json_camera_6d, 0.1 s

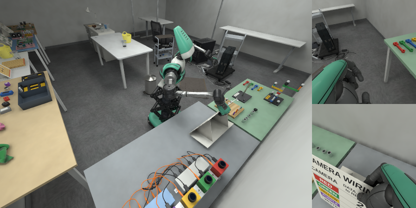R 515 49 1019, 13 25 96, 70 66 -27, 0, tips 15 39 124, 21 51 126, 4 49 123, -12 47 122, -28 49 109. L 772 -486 1680, 30 89 33, -75 44 -50, 14, tips 17 -27 107, 17 -68 108, 6 -43 74, -10 -40 66, -21 -39 59. Base. Camera 1748, 2 -74 -68
{"right": {"position": [0.515, 0.049, 1.019], "rotation": [0.703, -0.705, 0.092, 0.699, 0.663, -0.268], "gripper": 0.000, "thumb": [0.015, 0.039, 0.124], "index": [0.021, 0.051, 0.126], "middle": [0.004, 0.049, 0.123], "ring": [-0.012, 0.047, 0.122], "little": [-0.028, 0.049, 0.109]}, "left": {"position": [0.772, -0.486, 1.680], "rotation": [0.592, 0.096, -0.800, -0.746, 0.441, -0.499], "gripper": 0.014, "thumb": [0.017, -0.027, 0.107], "index": [0.017, -0.068, 0.108], "middle": [0.006, -0.043, 0.074], "ring": [-0.010, -0.040, 0.066], "little": [-0.021, -0.039, 0.059]}, "base": [0.000, 0.000, 0.000]}

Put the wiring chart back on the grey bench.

{"right": {"position": [0.526, 0.067, 1.012], "rotation": [0.729, -0.681, 0.067, 0.678, 0.706, -0.206], "gripper": 0.000, "thumb": [0.018, 0.072, 0.107], "index": [0.018, 0.025, 0.112], "middle": [0.005, 0.040, 0.117], "ring": [-0.011, 0.042, 0.119], "little": [-0.028, 0.049, 0.109]}, "left": {"position": [0.772, -0.486, 1.680], "rotation": [0.592, 0.096, -0.800, -0.746, 0.440, -0.499], "gripper": 0.013, "thumb": [0.017, -0.027, 0.107], "index": [0.017, -0.068, 0.108], "middle": [0.006, -0.043, 0.074], "ring": [-0.010, -0.040, 0.066], "little": [-0.021, -0.039, 0.059]}, "base": [0.000, 0.000, 0.000]}
